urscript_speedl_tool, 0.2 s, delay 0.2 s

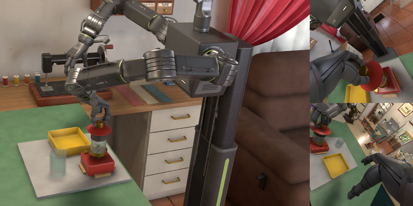R -243 649 1611, 0 100 0, -59 0 -80, 81, tips 13 -11 103, 20 89 104, 5 90 105, -8 34 56, -18 33 50. L -119 729 1349, 0 100 0, -68 0 -74, 29, tips 13 -18 105, 20 -60 106, 5 -60 105, -9 -34 56, -18 -33 50. Base. Camera 1793, 5 42 90, 99 -11 0

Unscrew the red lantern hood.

speedl(in_tool([0.000, 0.000, 0.000, 0.00, 0.00, 0.00]), a=5) # right
rq_move(0) # right
set_thumb([0.000, 0.000, 0.000]) # right
set_index([0.000, 0.000, 0.000]) # right
set_middle([0.000, 0.000, 0.000]) # right
set_ring([0.000, 0.000, 0.000]) # right
set_little([0.000, 0.000, 0.000]) # right
speedl(in_tool([-0.001, 0.001, 0.001, 0.00, 0.01, -0.62]), a=5) # left
rq_move(225) # left
set_thumb([0.015, -0.130, -0.055]) # left
set_index([-0.010, 0.067, -0.027]) # left
set_middle([0.000, 0.060, -0.029]) # left
set_ring([0.000, 0.000, -0.010]) # left
set_little([0.001, 0.000, -0.007]) # left
set_base([0.000, 0.000, 0.00])
